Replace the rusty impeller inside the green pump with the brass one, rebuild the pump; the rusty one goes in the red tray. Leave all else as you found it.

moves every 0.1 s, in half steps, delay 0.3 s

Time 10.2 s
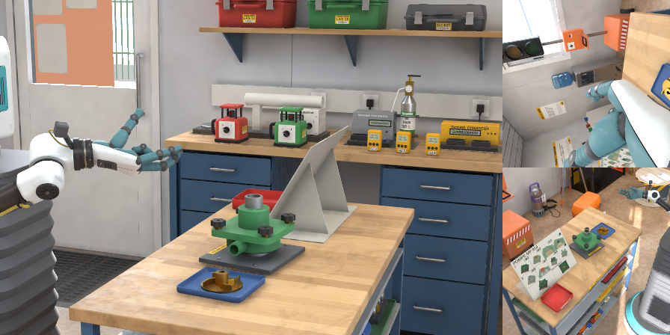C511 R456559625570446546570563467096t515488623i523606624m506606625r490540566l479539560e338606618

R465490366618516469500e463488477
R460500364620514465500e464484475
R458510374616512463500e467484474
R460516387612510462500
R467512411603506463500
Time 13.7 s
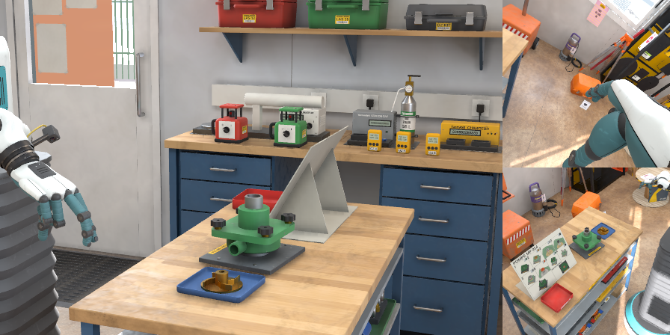C511 R422596563512599498583488446096t515488623i523606624m506606625r490540566l479539560e327586593

R493510496501504509500
R499508497501502504500
hold
R508502503499500502500
hold
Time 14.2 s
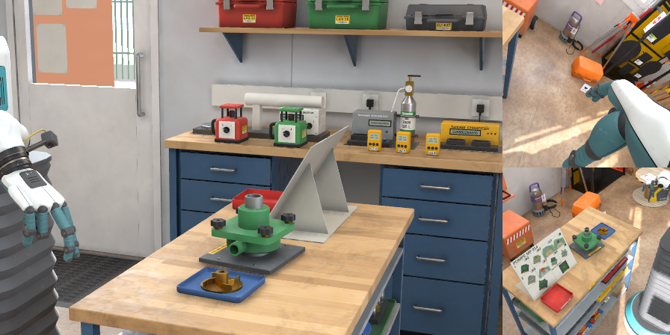C511 R416599560501600500581499441096t515488623i523606624m506606625r490540566l479539560e326584592

R510502501
hold
hold
hold
R509502503
R511502504
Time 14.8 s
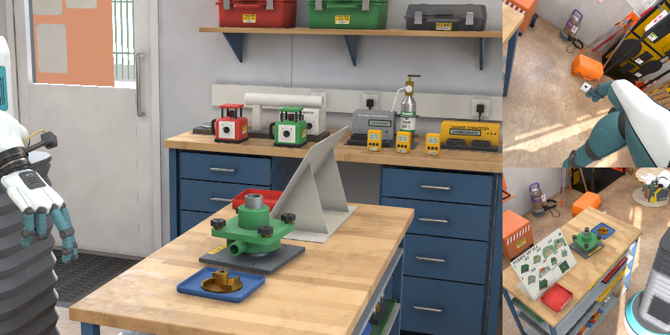C511 R416600560500600500581500441096t515488623i523606624m506606625r490540566l479539560e326584591

hold
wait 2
R508502501 B500501503
B501502510
B503504522
B505507534
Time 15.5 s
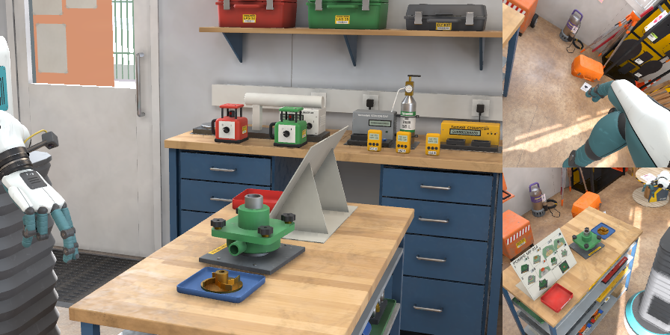C511 R416600560500600500581500441096t515488623i523606624m506606625r490540566l479539560e326585592

B507509546
B508511556
B509513565
B509514571
B510515576
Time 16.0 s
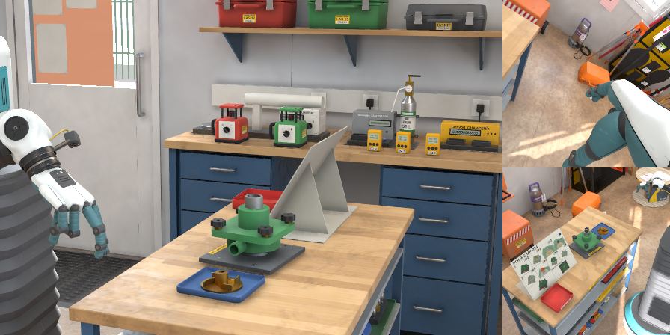C511 R430600569501600501586500449096t515488623i523606624m506606625r490540566l479539560e339585594

R508502503 B510516579
B510517581
B509517581
R506500508 B509516580
B509515576
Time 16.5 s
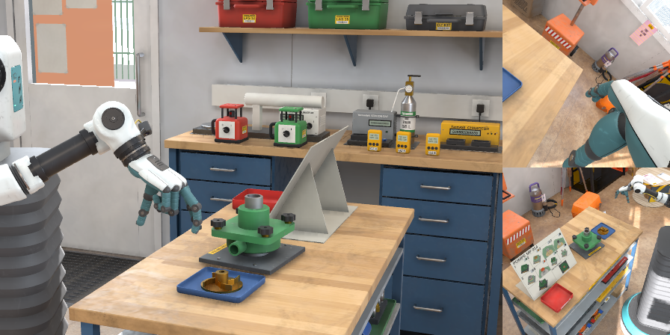C511 R468600605500600500596500473096t515488623i523606624m506606625r490540566l479539560e373585604

B509514571
B508513563
B506512555
B505509545
B504507535
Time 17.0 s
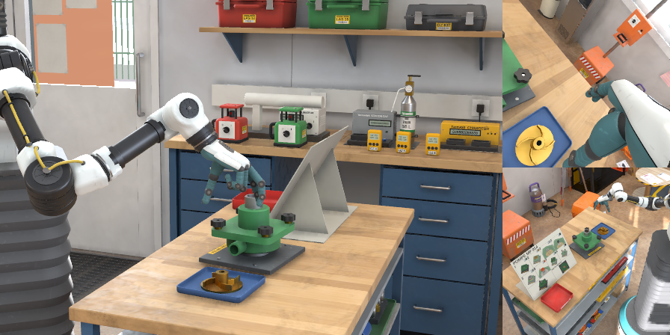C511 R496600653500600500600500501096t515488623i523606624m506606625r490540566l479539560e405585625

B503504522
B501502511
R504502506
hold
hold
